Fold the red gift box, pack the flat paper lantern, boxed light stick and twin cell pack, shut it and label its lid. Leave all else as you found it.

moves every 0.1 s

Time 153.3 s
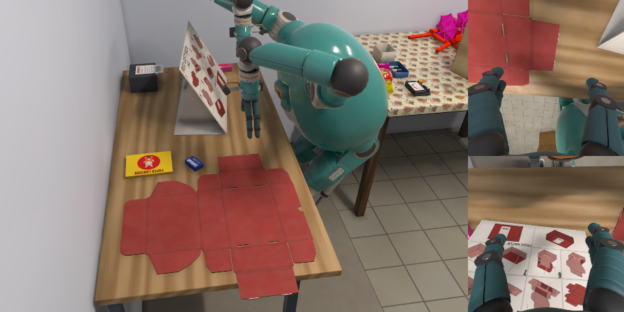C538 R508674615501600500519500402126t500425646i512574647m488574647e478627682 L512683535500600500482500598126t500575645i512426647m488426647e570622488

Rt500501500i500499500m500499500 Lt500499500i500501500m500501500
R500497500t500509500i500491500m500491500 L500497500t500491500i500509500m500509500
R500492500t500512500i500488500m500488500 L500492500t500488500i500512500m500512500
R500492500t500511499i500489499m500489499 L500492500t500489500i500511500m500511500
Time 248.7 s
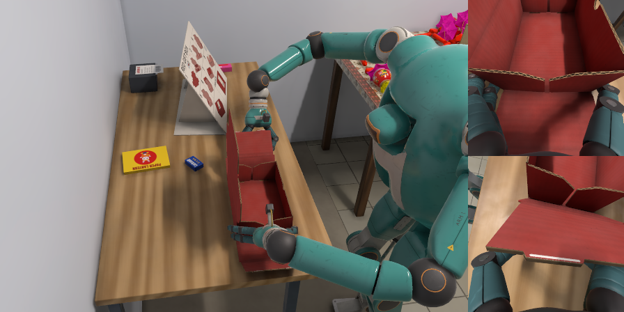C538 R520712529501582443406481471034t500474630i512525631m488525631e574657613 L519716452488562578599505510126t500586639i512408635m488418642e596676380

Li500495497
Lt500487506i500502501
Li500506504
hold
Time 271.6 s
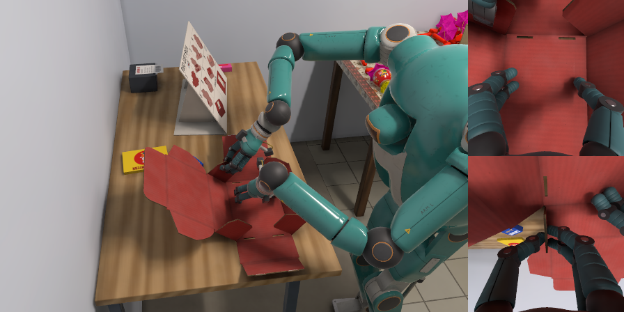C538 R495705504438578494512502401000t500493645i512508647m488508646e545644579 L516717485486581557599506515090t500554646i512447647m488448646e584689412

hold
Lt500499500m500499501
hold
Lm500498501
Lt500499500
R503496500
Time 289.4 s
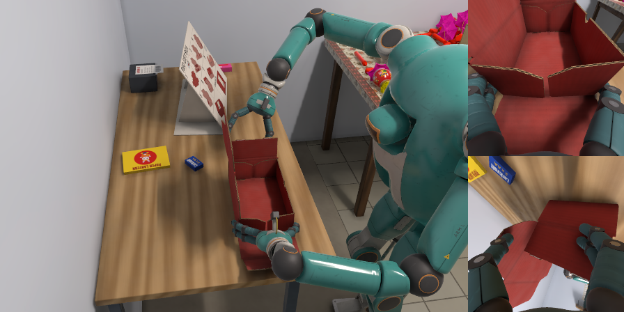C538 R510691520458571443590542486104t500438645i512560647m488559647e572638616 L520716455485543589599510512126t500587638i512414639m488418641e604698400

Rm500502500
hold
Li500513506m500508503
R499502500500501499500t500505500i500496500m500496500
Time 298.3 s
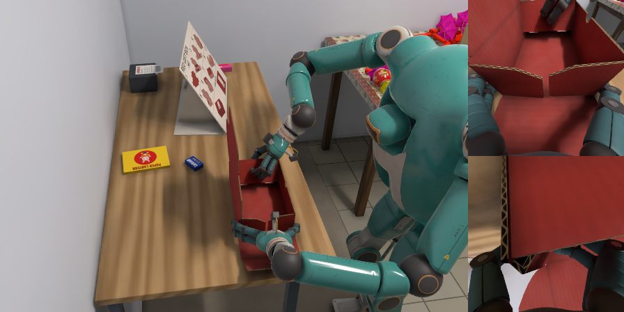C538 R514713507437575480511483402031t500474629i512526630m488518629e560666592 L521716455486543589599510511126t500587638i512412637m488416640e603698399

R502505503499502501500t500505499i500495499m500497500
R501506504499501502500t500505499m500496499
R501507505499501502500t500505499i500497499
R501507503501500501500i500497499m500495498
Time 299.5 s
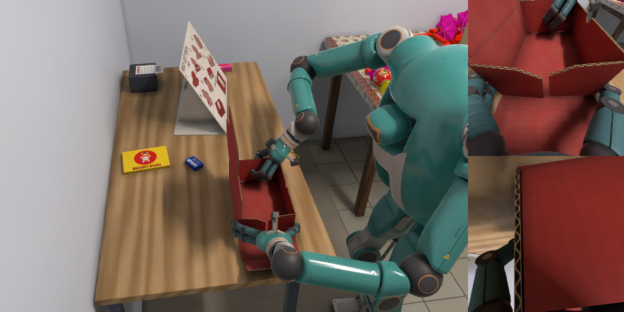C538 R515717509433573487509491401015t500481628i512516629m488511628e560669590 L521716455486543589599510511126t500587638i512412637m488416640e603698399

Rt500501501i500500501m500499501
Ri500501501
Rt500500501i500502501
R499504500m500501500
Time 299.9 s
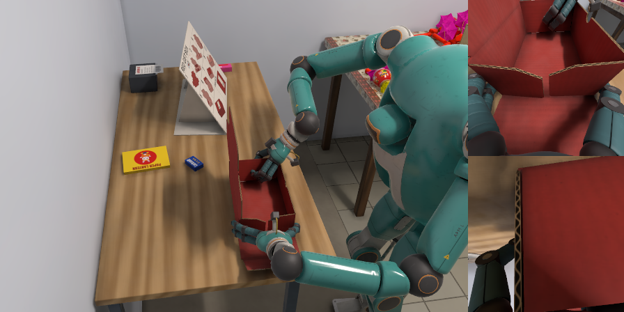C538 R515717509433574487509491401016t500481629i512517630m488511629e560669590 L521716455486543589599510511126t500587638i512412637m488416640e603698399

L499500500500500500500
hold
Rm500499500
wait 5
R499503501501500501500 Lt500494503i500506503
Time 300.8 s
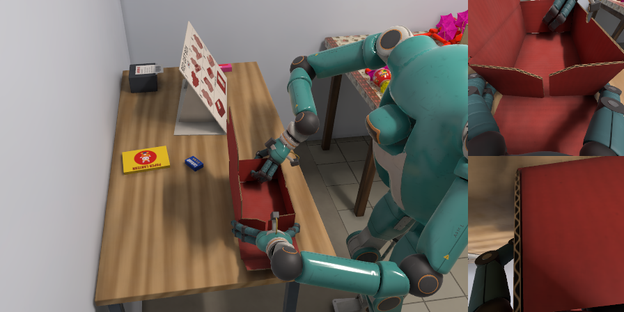C538 R515717509434574487509491401018t500480630i512518630m488513630e560669590 L521716455486543589599510511126t500587638i512412637m488416640e603698399

Rt500502499i500499500m500497499 Lt500497502i500503502m500501501
Rt500504498i500497499m500495498 Lt500501500i500499500m500499500
Lt500502499i500498499m500498499
R499504500501500501500t500505498i500497499m500495498 Lm500499499
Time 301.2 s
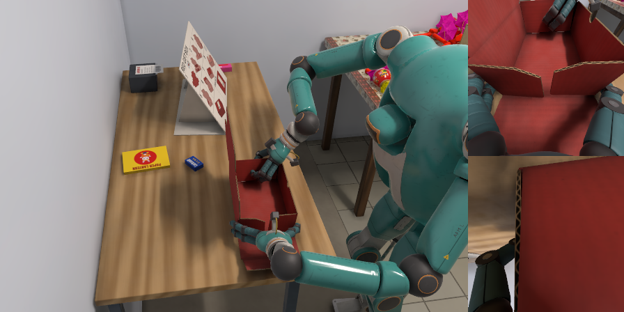C538 R515717509433574488509492401015t500481629i512515629m488511629e560669590 L520716455486543589599510511126t500591636i512409636m488414639e603698399

Rt500505499 L500500500t500499500i500501500
Ri500498500m500495498
R500504501501500501500 Li500503501
Lt500497502
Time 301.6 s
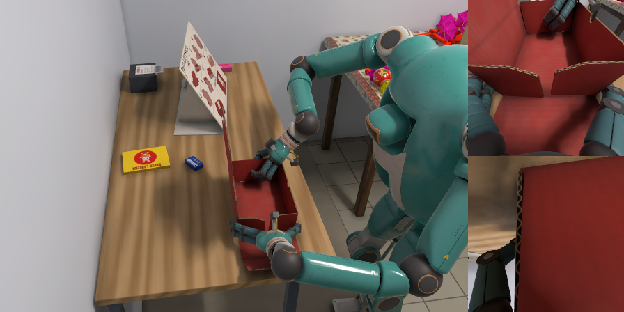C538 R515717509433574489509493401013t500482629i512513629m488511629e560669590 L521716455486543589599510511126t500591635i512409635m488414638e603698399

R500505500501500501500t500505499i500499500m500494498 Li500503502
R500506500502500501500 Li500503502
Lt500496502
R500507500502500501500 Li500504503
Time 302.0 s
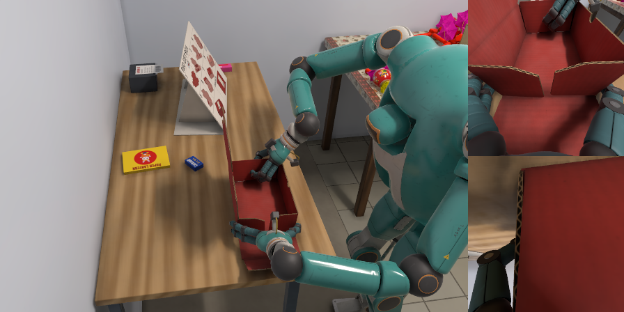C538 R515717509433574490509495401011t500483629i512513629m488510629e559669589 L521716455486543589599510511126t500590635i512408635m488414638e603698399

R500508500502500501500 Lt500496502
R500510500502500501500 Li500505503
R500511500503500501500 Lt500496502
R500512500503500501500t500505497m500497499 Li500506503
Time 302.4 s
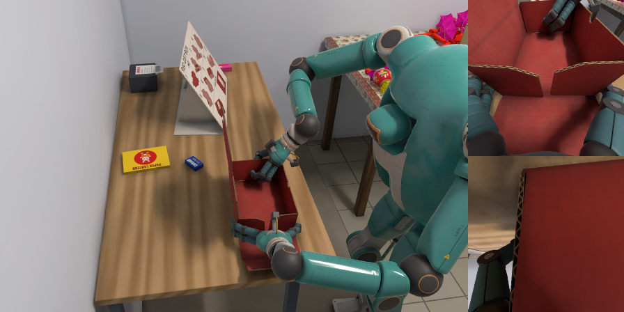C538 R515718509433574492509498400010t500483629i512513629m488508629e559669588 L521716455485543589599510511126t500590635i512409635m488413638e603698399

R500513500502500502500t500505498
R500514500502500502500
R500515500502500502500 Lt500496503i500506504
R500515500502500502500
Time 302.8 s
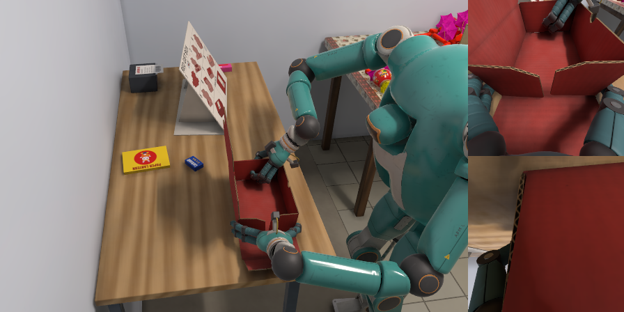C538 R515718509434575495509501400010t500483628i512513629m488507629e558670586 L521716455485543589599510511126t500590635i512409635m488413638e604698399

R500515501 Li500506504
R500515501
Li500507504
Lt500495503
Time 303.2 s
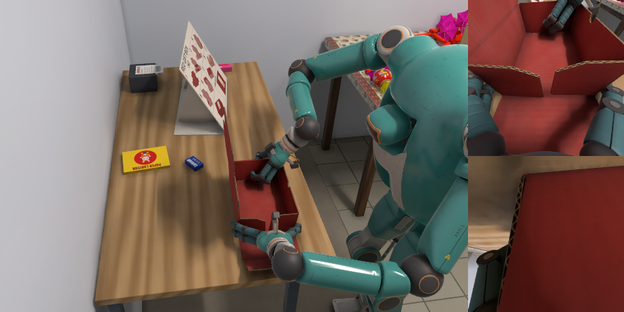C538 R515719509434575497508503400010t500483629i512513629m488507628e558670585 L521716455485543589599510512126t500590636i512410636m488413638e604698399

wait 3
R500514501 Lt500494503
R500515501 Li500507504
R500517501
R500518501
R500518501
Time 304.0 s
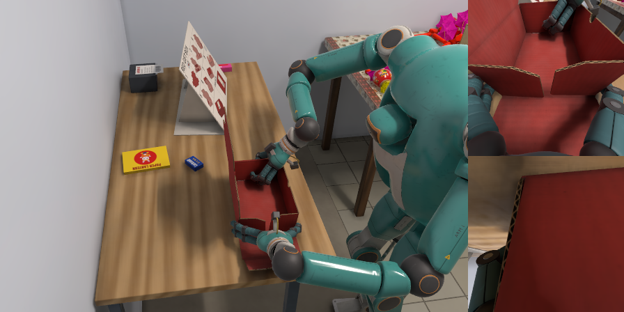C538 R515719509434575497508503400010t500483629i512513629m488507628e558670585 L521716455485543589599510512126t500590636i512410636m488413638e604698399

R500519501
hold
Lt500494504
Li500508504
hold
Lt500499501i500502502m500502502
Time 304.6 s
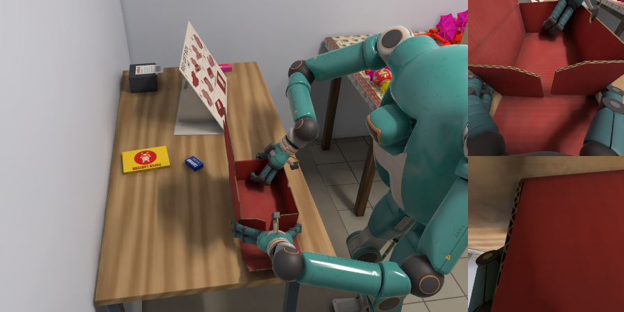C538 R515720509435576497508503400010t500482629i512513629m488506628e557670584 L521716454485543589599510512126t500590636i512411636m488414638e604698399

L498501502t500501500i500499500m500510507
L498503502t500501500i500499500m500510507
L497503503500501499500t500495503i500502501m500500499
Lt500488507i500507504m500503501
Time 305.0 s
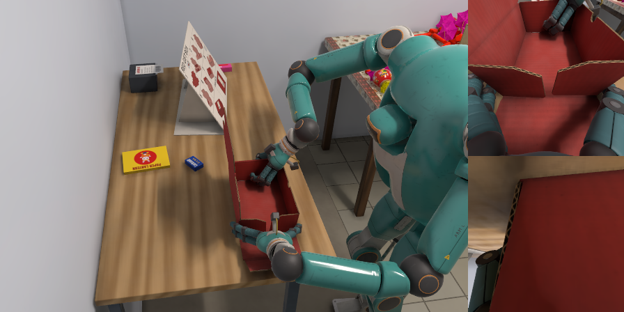C538 R515720509435576498507504400010t500482629i512513629m488506628e557670584 L521717455486543589599509512126t500593634i512409635m488415640e603698400

Lt500481510i500511506m500508503
Lt500480510i500512506m500511505
Lt500481509i500512506m500512505
hold
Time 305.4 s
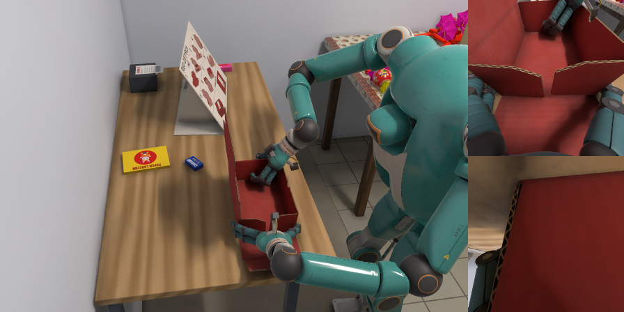C538 R515720509435576498507504400011t500482629i512513629m488506628e557671584 L521717455486543589599509511126t500590636i512412637m488416640e603698400

hold
hold
Rt500509496i500497499m500498499 Lt500477510i500513507m500514506
Rt500512495i500495498m500496498 Li500514507m500515506
Rm500496498 Lt500476510
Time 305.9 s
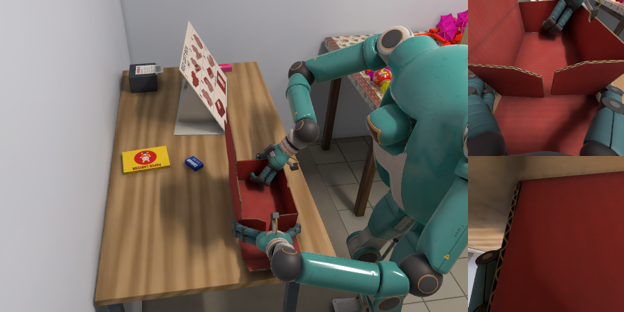C538 R515720509435576499507504400008t500482629i512509628m488506628e557671584 L521717455486543589599509511126t500589636i512413637m488417641e603698400

R500516502t500512495 Lt500477510m500516506
Rt500511495
R500517502i500501500
R500518502t500510496m500497499
Rm500498499
hold
R500519502t500509496
hold
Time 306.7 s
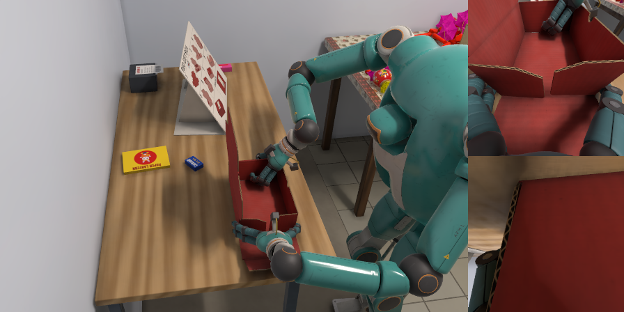C538 R515720509435576499506504400008t500482628i512509627m488506628e557671584 L521717455486543589599509511126t500588637i512413637m488417641e603698400

hold
R500509502495497504500t500505498m500499499
R500501502493497504500t500500501m500500501
R500496502491497504500t500499500i500502500m500502500
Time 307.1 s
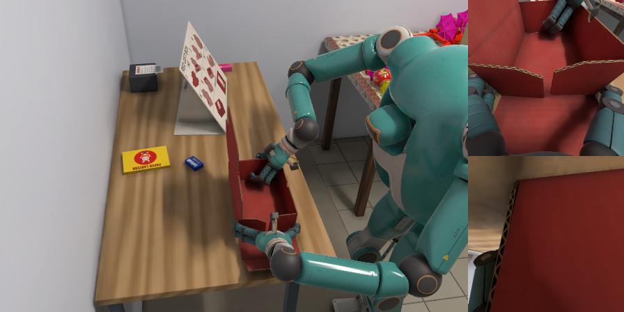C538 R515720509435576496506500400012t500479630i512509627m488507629e558671585 L521717455487543589599509511126t500588637i512414638m488417641e603698400

R500493502489497503500t500499499i500503500m500503500
R500491502488497503500t500499499i500504500m500502499
R499491501487497502500m500501499
R498495500491498500500t500501499
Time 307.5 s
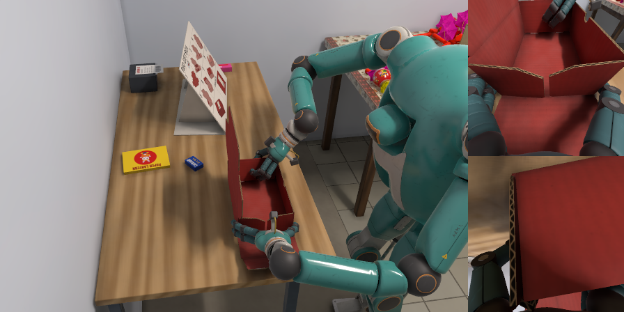C538 R514716509434573483509484402018t500477629i512513627m488511629e561670592 L520716455486543589599509511126t500586638i512414638m488417641e603698400

R496498500496499500500t500501498 Li500511506m500516507
R496500500498499500500t500502498m500499498
R496500500m500498498
R497502500 Lt500481508i500513506m500518507
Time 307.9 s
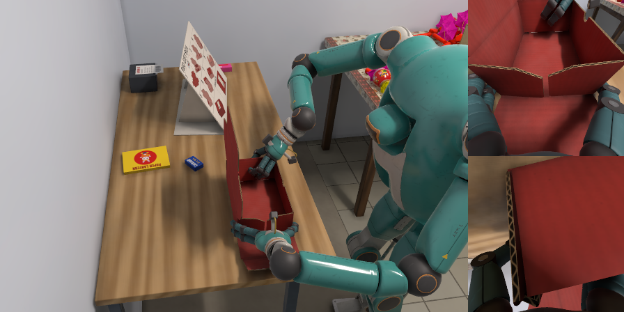C538 R513715508434572480510482402018t500477628i512513627m488511628e562669594 L520716455486543589599509512126t500585638i512413637m488416641e603698400

R498504500501500500500
R500505499503500500500
R500505499504500500500m500498499
R501505500505500500500t500502500m500498500
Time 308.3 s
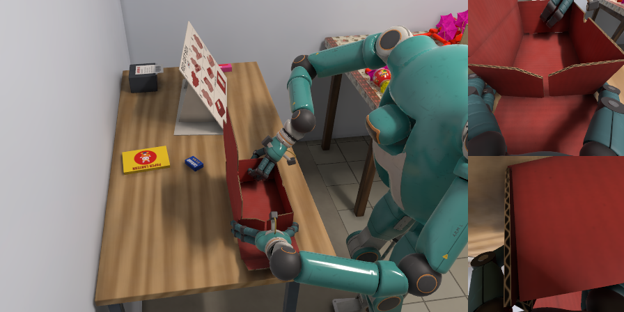C538 R512716508433573483510486401017t500478628i512513627m488510627e561669592 L520717455486543589599508512126t500585638i512413637m488416641e603698400

R501506500504500500500m500498500
R501506500504500500500 Lm500519507
R501505500504500500500t500501501m500498500
Rm500498500
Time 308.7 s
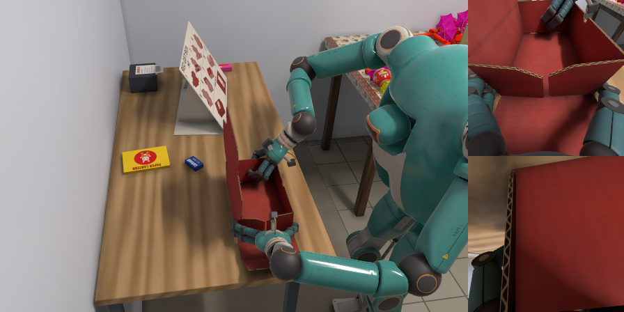C538 R512717508433573487510492401016t500478628i512513627m488510628e560669590 L520717455486543589599508512126t500585638i512414637m488417641e603698400

hold
R500503500
hold
hold
R500501500499500500500 Lt500482508m500520508
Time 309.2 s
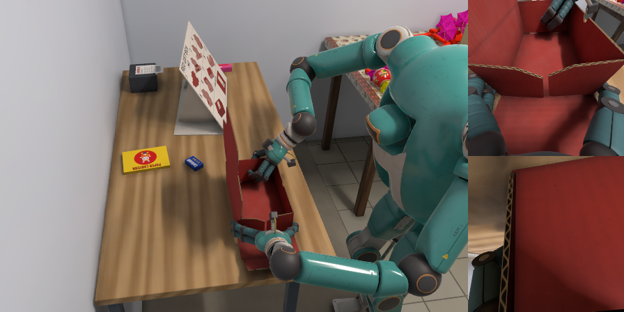C538 R512717508433573487510492401016t500478629i512513627m488509628e560669590 L520717455486543589599508512126t500585638i512413637m488417641e603698400

R499499500
R497499500498500500500
R496499500497499500500
R497499500497499499500
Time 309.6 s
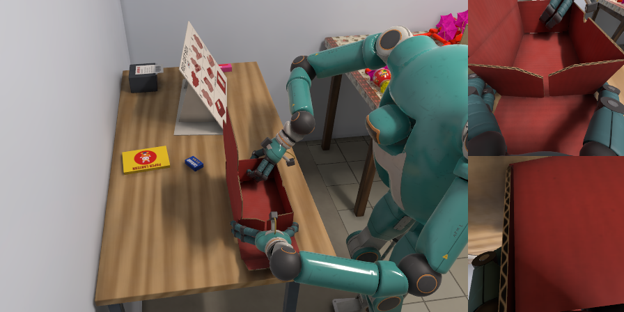C538 R512717508433573484511489401016t500478629i512513627m488509628e560669591 L520717455486543589599508512126t500586638i512414637m488417641e603698400

R497500500497499499500t500501499
R497502500500499500500e499496501
R499503501503500501500e497497497
R500504500503500501500m500499500e497500495 Lt500483507m500521507
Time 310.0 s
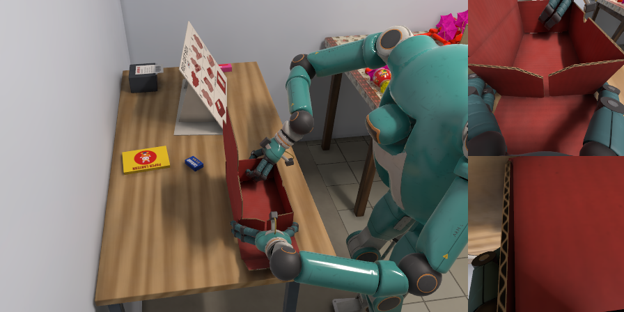C538 R511717508433573485511489401016t500478628i512513627m488509628e560668591 L520717455486543589599508512126t500586638i512414637m488417641e603698400

R500504500503500500500e498502496
R500504500
hold
hold
L500500500500500500500
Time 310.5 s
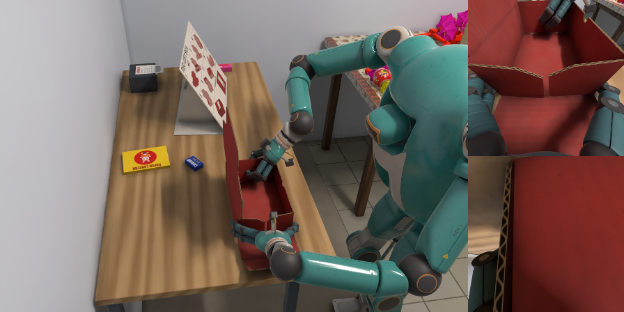C538 R511717508433573486512491401016t500478628i512513627m488509628e559668590 L520717455485543589599508512126t500586638i512414637m488417640e603698400

Rt500500501
hold
Rt500499501
L500500500500500500500
Rm500500499
Lt500483507m500521508
hold
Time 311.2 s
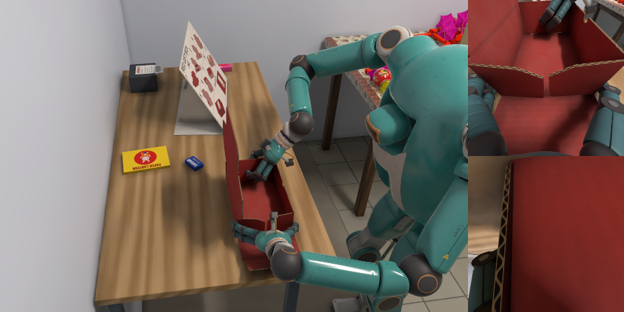C538 R511717508434573486512491401017t500477629i512513627m488510628e559668590 L520717455485543589599508513126t500586638i512414638m488418641e603698400

Rt500500499m500499500 Lt500484507i500511506m500520508
Lt500492504i500505503m500509504
Lt500500501i500499500m500500499
Lt500501500m500499500
Lt500499500
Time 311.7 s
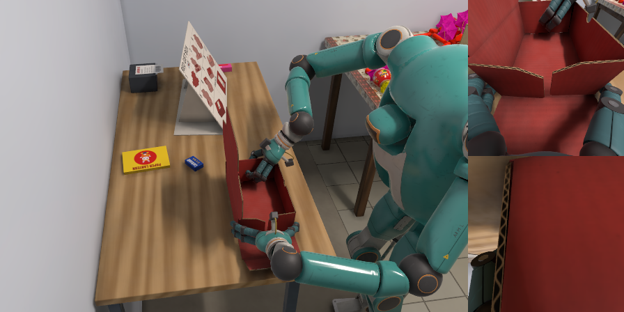C538 R511717508433573486512491401017t500477628i512513627m488510628e559668590 L520717455485543589599508513126t500590636i512412637m488415640e603698400

Li500502501m500501501
hold
Li500503501m500503501
Lt500497502
Lt500496503i500504502m500504501
R500503500501500500500
